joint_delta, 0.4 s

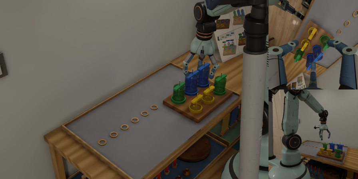R joints 22 -5 123 4 53 -27, 309 -122 214, 1 0 -100, 100 5 1, 90, tips 0 -53 146, 46 27 146, -46 27 146. Torso joints 246. Base. Camera -315 882 948, 57 -58 -58, -72 -70 -1

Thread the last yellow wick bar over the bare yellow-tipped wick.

R542514432503559460501t500500501i501501500m500500500 B500500500
